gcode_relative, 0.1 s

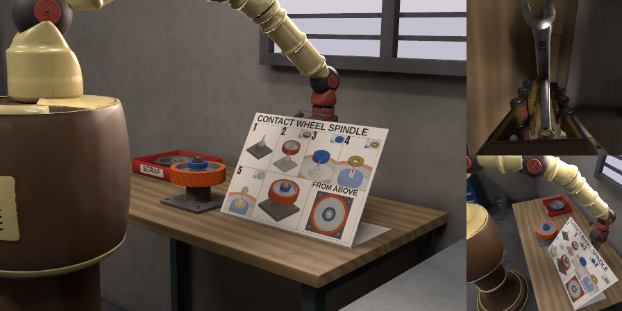R 603 -494 83, 0 1 -100, -96 26 1, 18. Base. Camera -1101 -894 512, 91 36 -21, 36 -93 0

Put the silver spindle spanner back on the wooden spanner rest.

G91 G1 X-1.5 Y-3.8 Z-11.2 A0.2 B-0.2 C-1.5 S9.5
